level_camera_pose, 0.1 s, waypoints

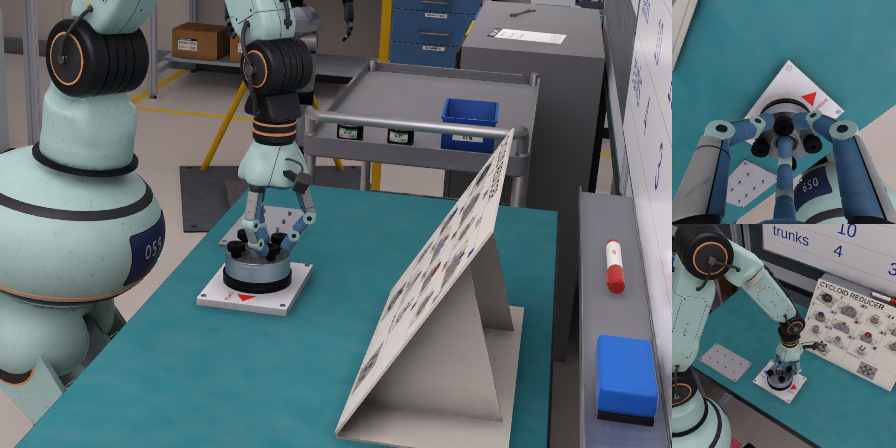R -65 571 1473, 0 100 0, -100 0 4, 25, tips 0 -21 146, 18 9 146, -17 11 146. Base. Camera 656, 2 34 94, 100 -5 0
R484643618500600500400500504025t500500500i500500500m500500500 B500500500

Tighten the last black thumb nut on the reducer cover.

R484643618500600499440500420029t500499501i501502501m497500501
